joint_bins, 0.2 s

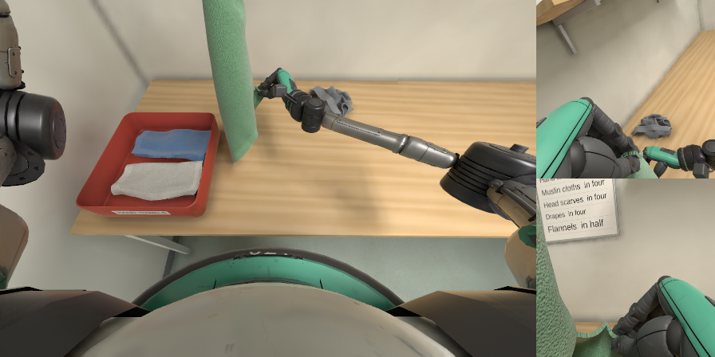R joints 59 35 -77 94 159 29 -49, 615 19 1003, 45 70 -55, 86 -19 47, 0, tips 15 35 125, 21 48 125, 3 48 126, -13 47 122, -28 49 109. L joints 74 30 -25 102 78 -92 21, 483 72 1294, -1 -38 -92, -76 60 -24, 0, tips 15 -37 125, 21 -50 125, 4 -50 127, -12 -47 122, -28 -49 109. Torso joints 315. Base. Head 0 57. Camera 94 0 1354, 49 0 -87, 0 -100 0

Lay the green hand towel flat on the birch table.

139 128 120 127 133 130 115 0 128 128 128 128 128 128 128 128 128 128 128 128 128 128 128 122 132 130 140 130 129 120 0 128 128 128 128 128 128 128 128 128 128 128 128 128 128 128 128 128 128 128 128 128
